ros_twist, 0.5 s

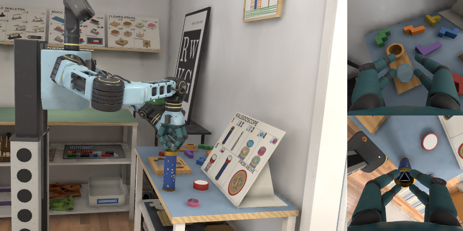R 449 -253 165, 1 0 -100, 84 -54 1, 18, tips 19 -17 131, 19 17 131, -19 17 131, -19 -17 131. L 552 314 62, 75 -30 -60, -37 -93 0, 37, tips 19 27 131, 19 -26 131, -19 -28 131, -19 28 131. Camera 280 -1559 501, 13 98 -17, 99 -12 5

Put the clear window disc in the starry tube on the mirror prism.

right_twist: {linear: {x: 0.000, y: -0.001, z: 0.009}, angular: {x: 0.00, y: -0.02, z: -0.02}}
right_gripper: {position: 0.031}
right_thumb: {thumb_x: 0.000, thumb_y: -0.024, thumb_z: 0.000}
right_index: {index_x: 0.000, index_y: 0.023, index_z: 0.002}
right_middle: {middle_x: 0.000, middle_y: 0.026, middle_z: 0.002}
right_ring: {ring_x: 0.000, ring_y: -0.024, ring_z: 0.002}
left_twist: {linear: {x: 0.000, y: -0.006, z: 0.012}, angular: {x: 0.00, y: 0.00, z: 0.00}}
left_gripper: {position: 0.037}
left_thumb: {thumb_x: 0.000, thumb_y: 0.000, thumb_z: 0.000}
left_index: {index_x: 0.000, index_y: 0.000, index_z: 0.000}
left_middle: {middle_x: 0.000, middle_y: 0.002, middle_z: 0.000}
left_ring: {ring_x: 0.000, ring_y: -0.002, ring_z: 0.000}
